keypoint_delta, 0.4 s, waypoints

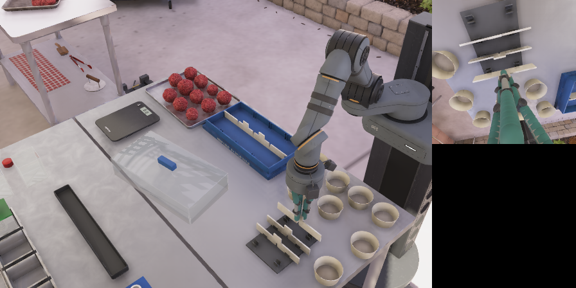R 202 1019 830, 0 100 0, -94 1 34, 9. Base. Camera 1092, -3 66 75, 100 5 0

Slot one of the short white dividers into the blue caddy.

R500470500496500502504500498
